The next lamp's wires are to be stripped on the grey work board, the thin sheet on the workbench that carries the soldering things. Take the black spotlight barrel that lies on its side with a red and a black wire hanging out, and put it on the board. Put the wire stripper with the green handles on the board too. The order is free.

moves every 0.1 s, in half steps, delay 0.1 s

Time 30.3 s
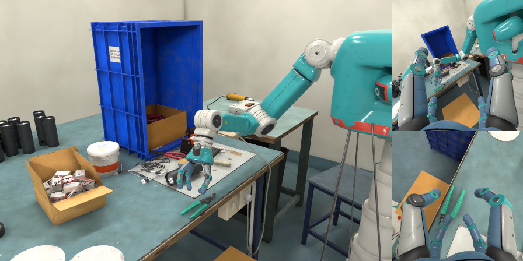C520 R497623457480586454444528578059t500452623i548500623m500524623r475500624e559596531 L610552393461507592583458538126t500573623i573500623m500427623r427500623e692577370

R504496499529480493500
R506498499529478493500
R504498499529478493500
R504498499529478493500
R506496497529478493500e461458474
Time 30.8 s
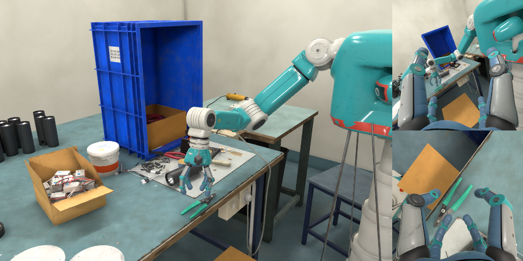C520 R498623457492597477430511570059t500452623i548500623m500524623r475500624e549588524 L610552393461507592583458538126t500573623i573500623m500427623r427500623e692578370

R506496497529480493500e461454476
R502496502525482494500e468460477
R502498502521486494500
R502498502511492496500
hold
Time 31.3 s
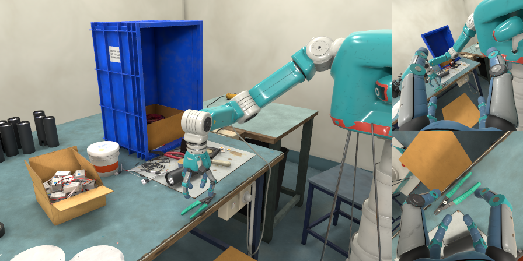C520 R499624457500600500419500559059t500452623i548500623m500524623r475500624e541578517 L610552393461507592583458538126t500573623i573500623m500427623r427500623e692578370

hold
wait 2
Rt500496501i507500500m500507502r490500502
Rt500488502i521500499m500522505r467500503
Rt500484501i534500494m500538502r446500495
Rt500482499i535500489m500540497r443500484
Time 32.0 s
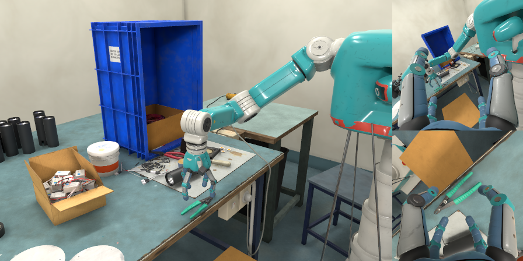C520 R499624457500600500419500558081t500443625i562500624m500538627r455500628e541578517 L610552393461507592583458538126t500573623i573500623m500427623r427500623e692577370

Rt500487498m500528495r460500483
Ri512500493
Ri509500493r490500493
hold
Rt500504500m500496500
